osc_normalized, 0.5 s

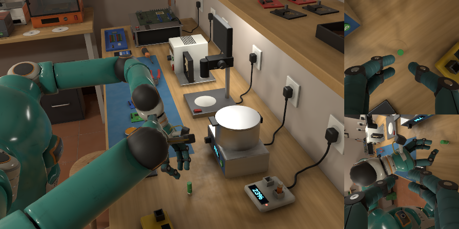R 445 -194 274, 16 83 -54, 1 -54 -84, 20, tips 0 -19 145, 12 18 146, -12 18 146. L 505 -106 92, 28 -23 -93, -63 -78 0, 21, tips 0 20 146, 12 -19 147, -12 -18 146. Camera 389 -846 747, 12 84 -53, 98 -19 -7

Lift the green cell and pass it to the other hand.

[0.000, 0.000, 0.000, 0.000, 0.000, 0.000, 0.68, 0.000, 0.000, 0.000, 0.000, 0.000, 0.000, 0.000, 0.000, 0.000, 0.128, -0.092, -0.199, 0.000, 0.000, 0.000, 0.66, 0.000, 0.000, 0.000, 0.000, 0.000, 0.000, 0.000, 0.000, 0.000]
